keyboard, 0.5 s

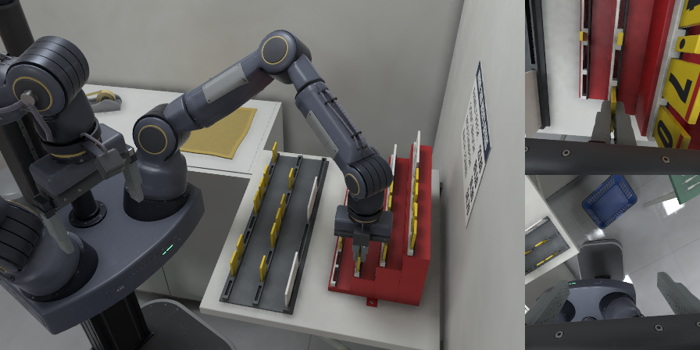R -251 502 496, 0 100 0, -64 0 -77, 110. L 161 868 715, 0 100 0, 97 0 -24, 4. Base. Camera 978, -4 66 75, 100 6 0

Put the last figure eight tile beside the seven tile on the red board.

L> z30
